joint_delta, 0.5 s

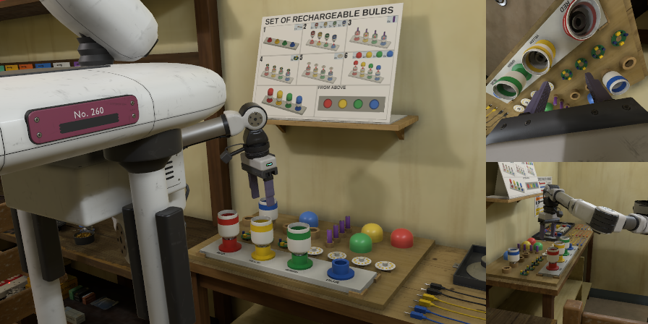R joints -65 98 76 107 81 97 161, 717 82 973, 9 -1 -100, 43 90 3, 68. Torso joints 580. Base. Camera -325 -634 1378, 78 58 -23, 58 -81 -6

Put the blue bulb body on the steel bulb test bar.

R521478524370620385435500 B500500500
